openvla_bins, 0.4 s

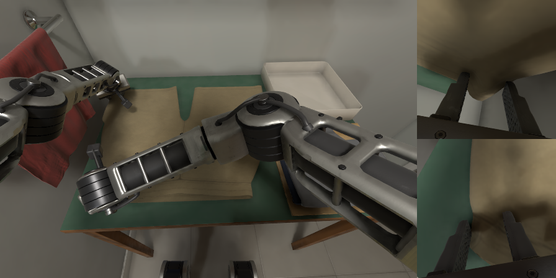R -248 131 501, -34 23 91, 74 -53 41, 40. L -370 -178 738, -33 5 94, -85 43 -32, 42. Base. Head 0 53. Camera 1275, 0 -61 -79

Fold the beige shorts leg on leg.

130 126 129 129 128 128 75 132 128 128 128 128 128 76 128 128 128 128 128
